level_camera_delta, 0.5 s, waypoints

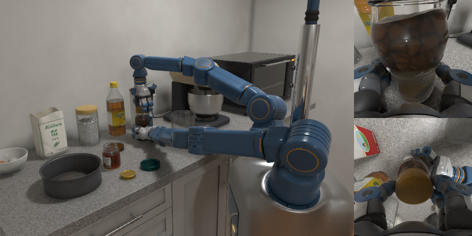R -175 386 1370, 2 100 -3, 58 -4 -81, 55, tips 0 -39 115, 16 38 117, -15 39 117. L -170 502 1362, -48 18 86, 87 0 49, 69, tips 0 47 116, 15 -42 117, -15 -47 117. Camera 551, 0 31 95, 100 1 0

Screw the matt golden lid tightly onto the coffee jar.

R503503499500628500485t500523491i497480494m503479494 L500500500500500500485t500474493i500521495m502523496
